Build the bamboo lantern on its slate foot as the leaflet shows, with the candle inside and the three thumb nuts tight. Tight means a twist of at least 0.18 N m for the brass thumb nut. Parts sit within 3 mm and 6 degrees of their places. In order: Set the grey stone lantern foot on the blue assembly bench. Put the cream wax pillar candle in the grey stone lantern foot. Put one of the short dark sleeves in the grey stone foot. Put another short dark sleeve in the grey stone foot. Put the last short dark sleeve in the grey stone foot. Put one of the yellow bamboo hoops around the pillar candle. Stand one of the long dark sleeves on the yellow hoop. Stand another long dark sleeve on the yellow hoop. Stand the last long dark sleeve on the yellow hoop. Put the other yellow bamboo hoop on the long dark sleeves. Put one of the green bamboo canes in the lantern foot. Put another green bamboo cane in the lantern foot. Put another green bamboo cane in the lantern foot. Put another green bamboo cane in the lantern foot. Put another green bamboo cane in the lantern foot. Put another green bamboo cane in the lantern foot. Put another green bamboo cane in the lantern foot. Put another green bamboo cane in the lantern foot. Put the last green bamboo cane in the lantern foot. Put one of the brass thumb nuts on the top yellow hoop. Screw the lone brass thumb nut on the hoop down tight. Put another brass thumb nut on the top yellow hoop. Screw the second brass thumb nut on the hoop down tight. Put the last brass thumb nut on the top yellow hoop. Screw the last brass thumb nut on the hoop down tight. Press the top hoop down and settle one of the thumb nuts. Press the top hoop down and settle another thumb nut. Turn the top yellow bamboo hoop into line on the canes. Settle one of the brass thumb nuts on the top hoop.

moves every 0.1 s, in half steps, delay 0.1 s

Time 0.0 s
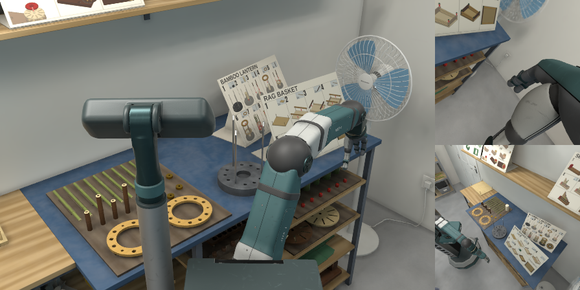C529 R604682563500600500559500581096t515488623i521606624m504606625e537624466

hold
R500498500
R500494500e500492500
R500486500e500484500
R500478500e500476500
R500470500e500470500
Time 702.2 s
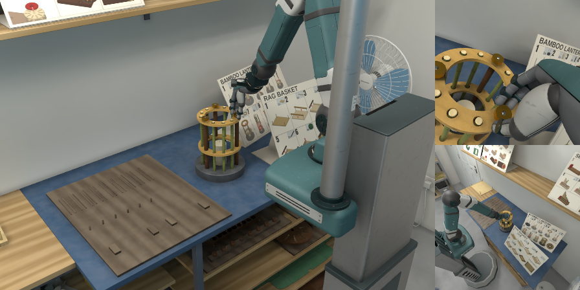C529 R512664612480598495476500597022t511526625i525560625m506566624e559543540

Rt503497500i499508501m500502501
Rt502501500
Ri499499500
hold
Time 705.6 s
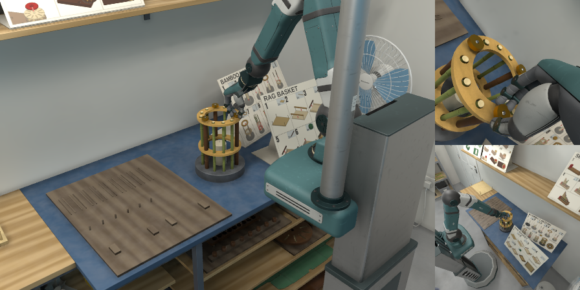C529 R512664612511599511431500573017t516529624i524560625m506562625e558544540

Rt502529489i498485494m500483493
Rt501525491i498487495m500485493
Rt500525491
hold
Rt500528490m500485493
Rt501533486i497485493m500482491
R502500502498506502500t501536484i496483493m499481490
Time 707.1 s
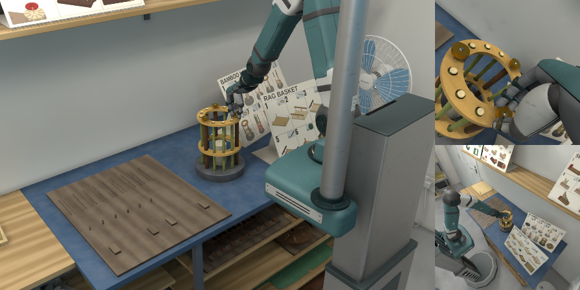C529 R511664612500600500449500586015t512530624i522557625m504562625e558544541

R508502504493522514500t508536484i499486494m501479490
R508502504495522514500
R508504504495522514500
R506504502493522514500i497489495
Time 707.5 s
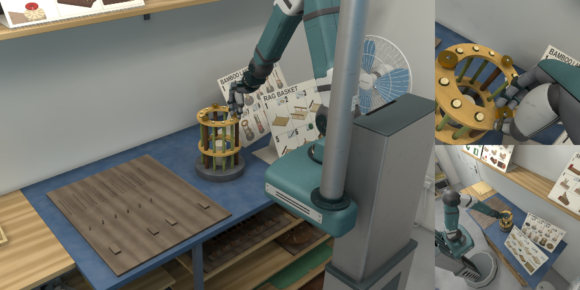C529 R511664612489599497463499593014t511530624i524555624m505563625e559544541

R506504502495520512500
R504506502496514508500t510536483m499478489
hold
hold
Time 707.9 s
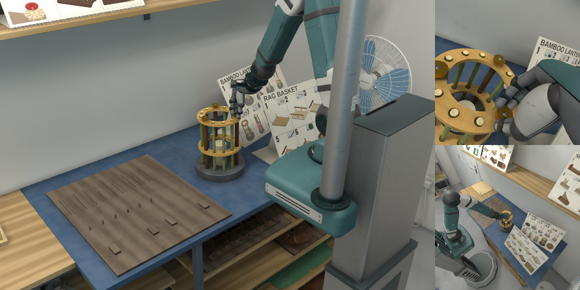C529 R511664612480598496475499597014t510529624i524555624m506563625e559544541

R504502500498502500500t508528490i498491496m499483493
R504498500t503510498i499497499m500494498
R504496500t500499500i500501500m500501500
R504494500t500497500i500503500m500503500
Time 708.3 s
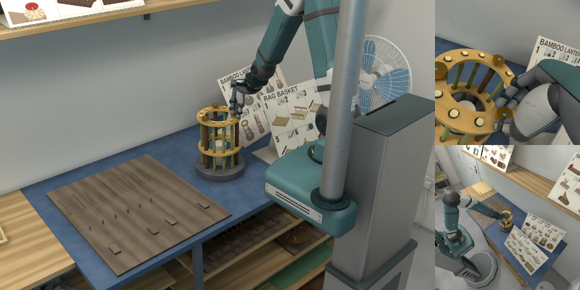C529 R511664612480598496476499597015t510529624i524556624m506563625e559544541

R504492500t500495500i500505500m500504500
R502492500t503493500i500513500m500509500
Rt504495500i500514500
Rt504498500i500510500m500503500
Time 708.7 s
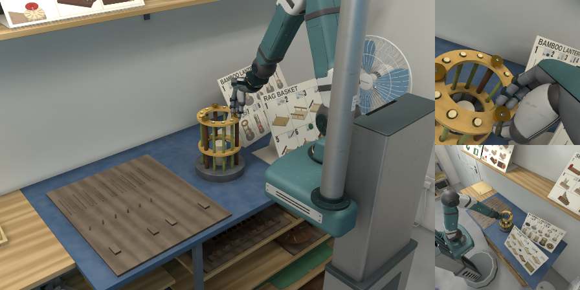C529 R512663612480598495476500597026t510524624i524562625m506568625e560543540

Ri500503501m500499500
hold
R500496500t501501500
R500484500
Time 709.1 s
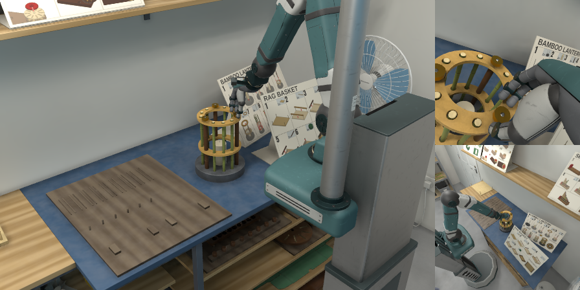C529 R512663612480598495476500597035t514522624i524572626m506572625e560543540

R498474500500498498500
R488474497502490496500
R474482493504482492500
R462490492507474488500
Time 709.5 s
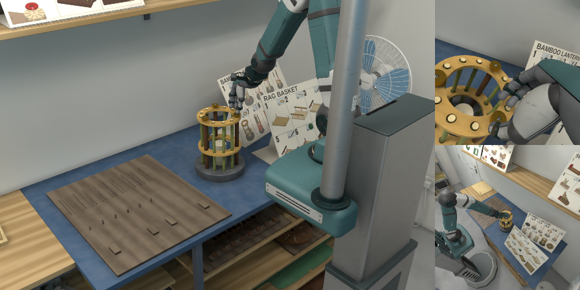C529 R511658612481598495473500596034t515522624i524571626m506571625e561542537

R457496490507470486500
R453496488509468486500
R453496486509466486500
R451496486509466486500
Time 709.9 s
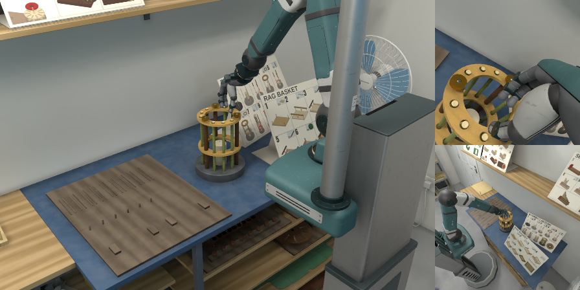C529 R503657610492600498454498589034t515523624i524571626m506571625e559542536

R451496486509468488500
R451496486509468488500
R453498486509468488500
R455498486509470488500
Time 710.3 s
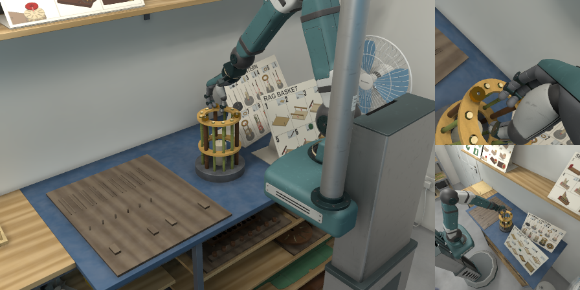C529 R494656608502600504433498574034t515523624i524571626m506571625e555543537

R459500488510472490500
R467506490508478492500
R478514493504486496500
R488512495502494498500
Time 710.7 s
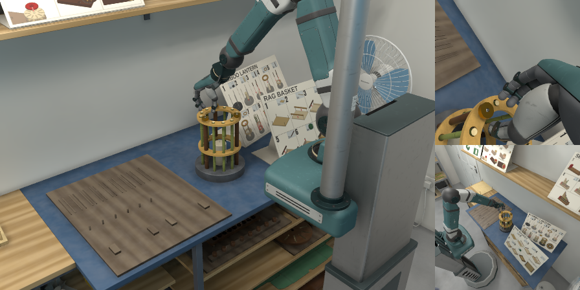C529 R486656606508599512419500559034t515523624i524571626m506571625e552545538

R496506498
hold
hold
R500512498
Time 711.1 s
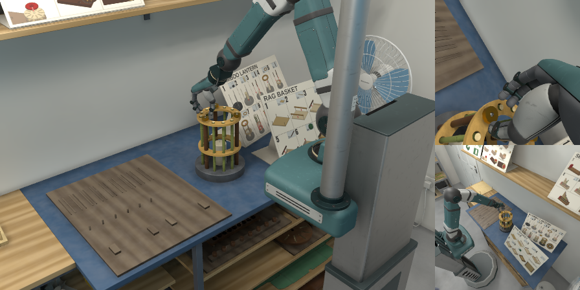C529 R485658606509599513418500557034t515523624i524571626m506571625e550545539

R498524496
R498526498
R500520498
R500516500
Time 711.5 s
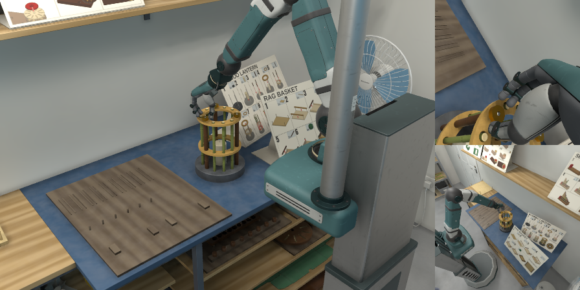C529 R484662605509599513418500557034t515523624i524571626m506571625e548546540

R500512500
R500508500
hold
hold
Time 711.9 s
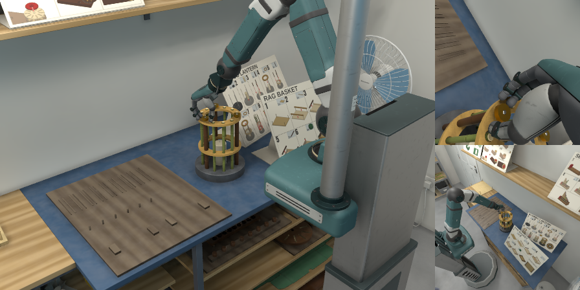C529 R484664605509599513418500557034t515523624i524571626m506571625e547547542

Rt500504501i500493500m500495500
hold
Rt500504500i499498499m500495500
Rt500506500i499500499m500495500
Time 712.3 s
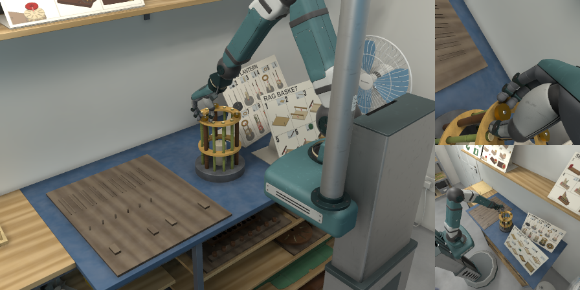C529 R484664605509599513418500557028t514524625i525568626m506567625e547547542

Rt501506500m500498500
Rt501506500m500500499
Rt501506499m500501499
Rt501503499m500498499
Rt502516495i499493498m500491497
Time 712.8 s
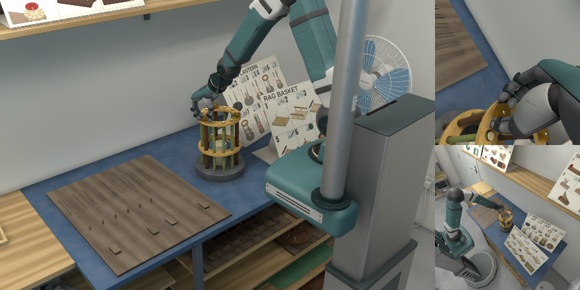C529 R485664605509599513418500557023t515529625i524568625m506567625e547547542

Rt503528489i498486496m500484494
Rt505537482i498482494m499480491
Rt504536483i498486495
Ri498488496
Rt503534484
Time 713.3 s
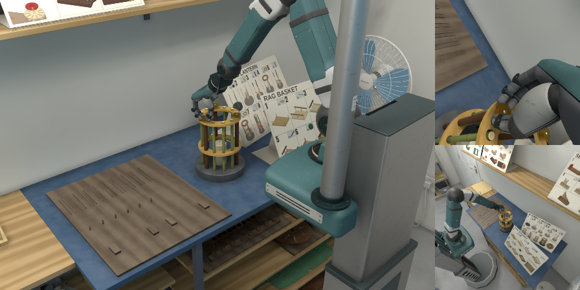C529 R485664605509599512418500557015t516533624i523562624m506565625e547547542

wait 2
R498502502498504502500
R498502502494510504500
R500502504490516508500
R500504504488520511500
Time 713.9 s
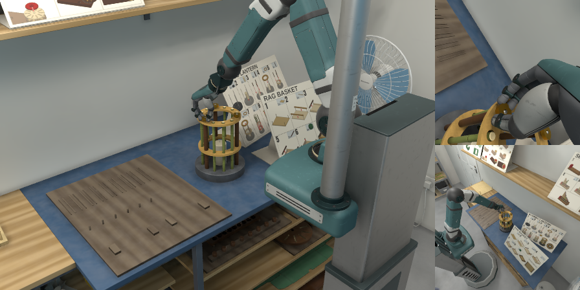C529 R485664605508599510420500560015t516533624i523562624m505565625e547547542

R500504504488522511500
R500504506488522511500
R502504506488522511500
R502504504490522510500
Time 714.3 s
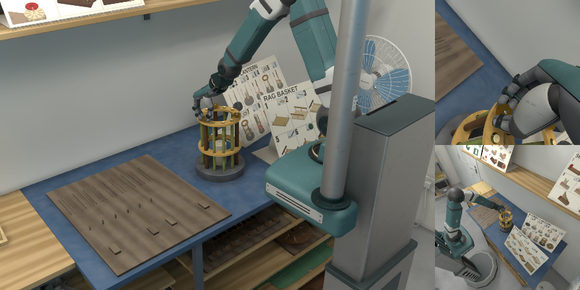C529 R484664605502600502429500571015t514533624i523561624m506565625e547547542

R502504504491522512500
R502504504491522512500
R504506504491522512500
R504506504491522512500
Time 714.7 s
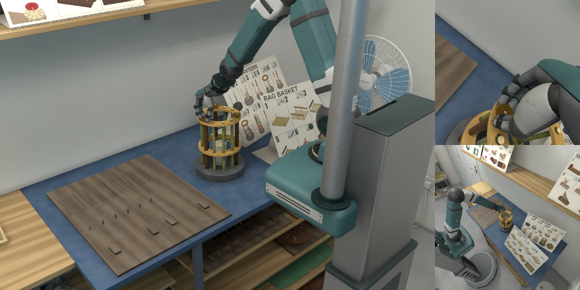C529 R484664605493600496441499581015t513533624i523561624m506565625e548547543

R504506504491522512500
R504506504491520512500
R502506502494514508500
hold
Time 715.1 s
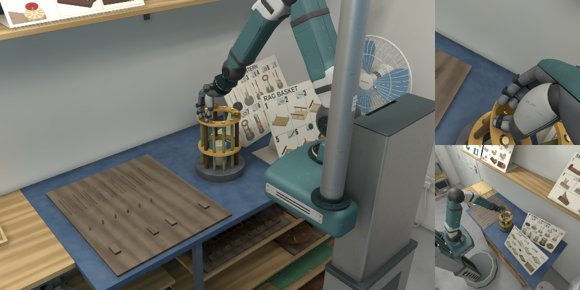C529 R484664605483598492454499589015t513532624i523561624m506565624e548547543

R502508502
hold
Rt504527489i499492497m500486495
R502504502t501510497i500497499m500495499
R502502502t500499500i500501500m500501500
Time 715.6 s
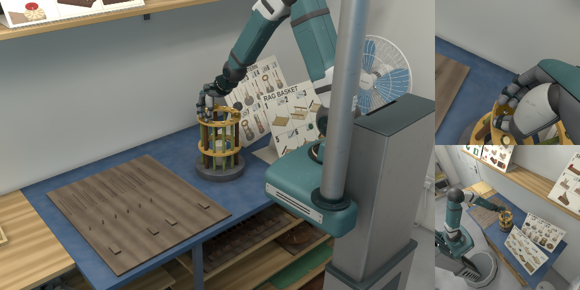C529 R484664605481598492455499590016t514532624i523561624m506565624e548547543

R502500500t500497500i500503500m499503500
R502496500t500496499i499505500m499505500
R500494500t501491500i500509501m500508501
R500494500t501493500i500510501m500506501
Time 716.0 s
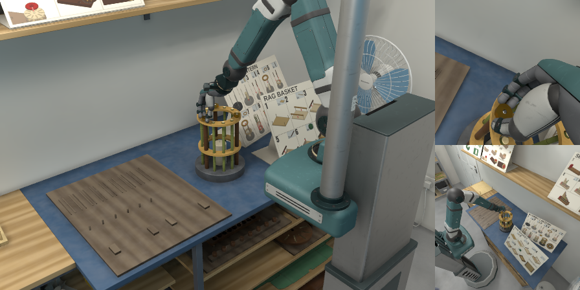C529 R484664605481598491456500590024t513528624i523565624m506569624e549547542

R500496500t501496501i501505501m501500501
Ri500500501
Rt501501500i500498500
hold
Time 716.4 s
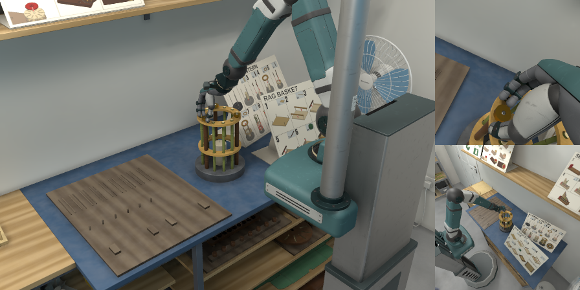C529 R484663605481598491456500590034t514522624i524571625m506571625e549547542

hold
R500500500502496498500
R500500500504490494500
R498500500506486490500
R498500500508482490500
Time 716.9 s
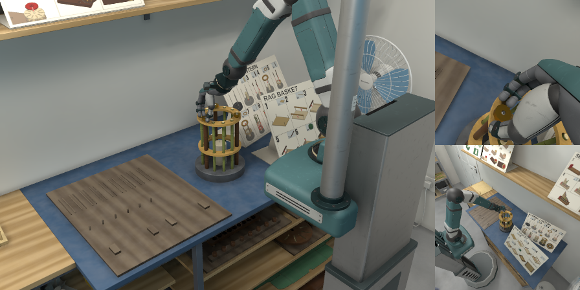C529 R484663605483598492453499588032t515523624i523570625m507570625e549547542

R498500498509478488500
R500500498511474485500
R500500498511472483500
R498500498511472483500
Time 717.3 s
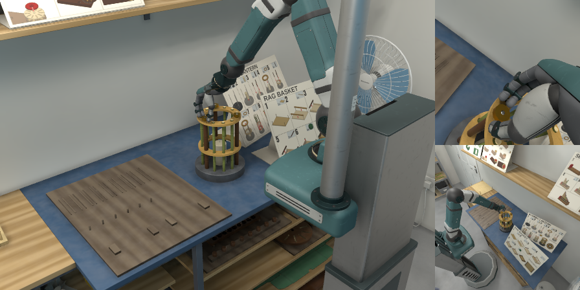C529 R485663605494600497440499580032t515523624i523570625m507570625e549547542

R498502498511472485500
R498504498513474485500
R498504498512478489500
R498506498510482492500
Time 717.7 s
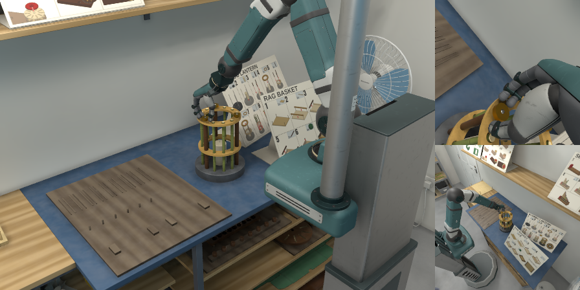C529 R485664605505600506425500566032t515523624i523570625m507570625e548547542

R498506498508486494500
R498504498506490496500
R500504498
hold
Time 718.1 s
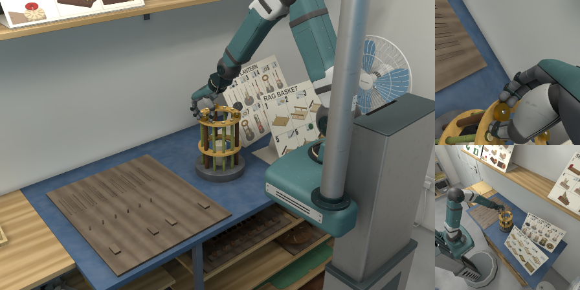C529 R484664605509599513418500557032t515523624i523570625m507570625e547547542

hold
Rt500503500i501497500m500495500
hold
Ri500496500m500495500
Rt500504500i500502500m500495500
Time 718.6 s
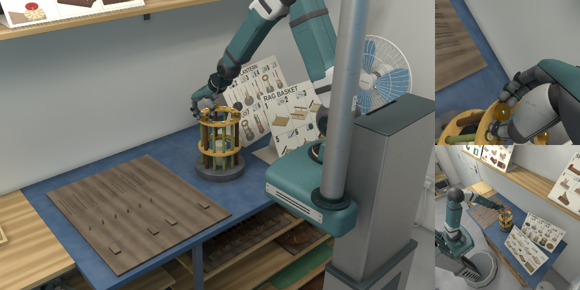C529 R485664605509599513418500557029t515524624i524569625m507567625e547547542

Rm500495500
Rt500504500m500501500
Rt500504500m500500499
Rt500505500
Rt500505500
Rt500505500m500499500
Rt500506500
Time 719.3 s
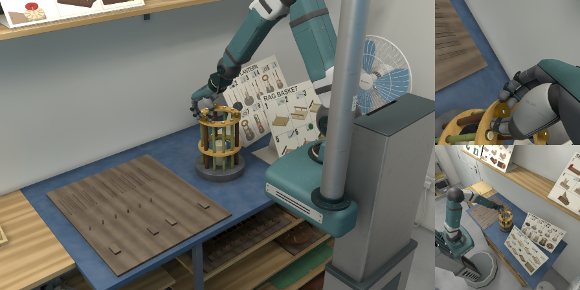C529 R485664605509599513418500557025t515529625i524571625m507567626e547547542

Rt500506500
Rt500507499
Rt501509497i499497500m499495498
Rt503523491i499490498m499488495
Rt505535484i498484496m499482492
Rt505537482i498485495m499481491
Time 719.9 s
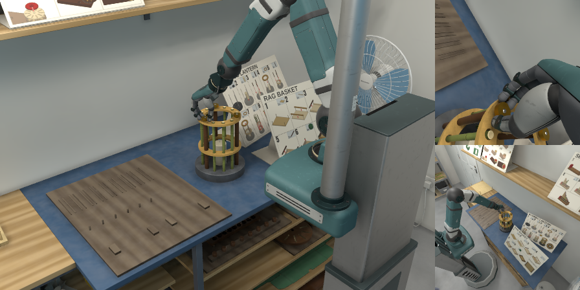C529 R485664605509599513418500557018t515532624i523566624m506566625e547547542

Rt505536482m499480491
Ri498489497
Rm500480491
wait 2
R496504504496506502500
R496504504492512506500
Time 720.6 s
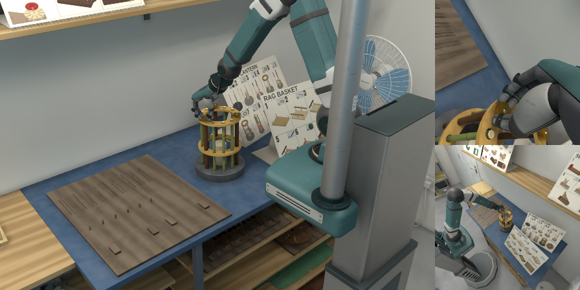C529 R485664605509599513417500557016t515534624i523564624m506566625e547547542

R498504504490518508500
R498506504490520510500
R496506504488522511500
R496506504488522511500
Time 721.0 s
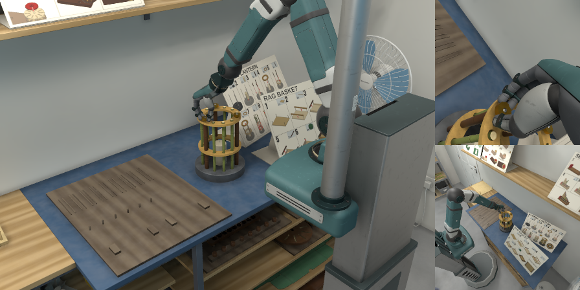C529 R485664605505600506424500565016t513533624i523564624m506566625e547547542

R498506504488522511500
R498506504491522512500
R498506504491522512500
R498506504491522512500
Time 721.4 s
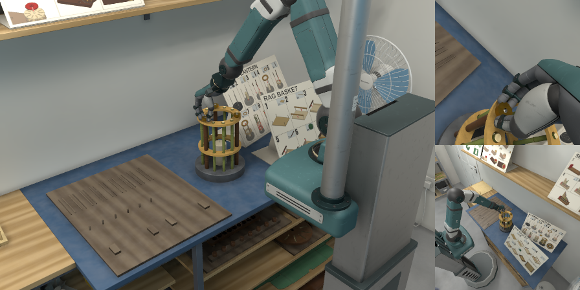C529 R485664605498600498435500576016t511533624i523563624m506566625e548547542

R498508504491522512500
R498508504491522512500
R500508504491522512500t512537483i499492497
R500508504491522512500
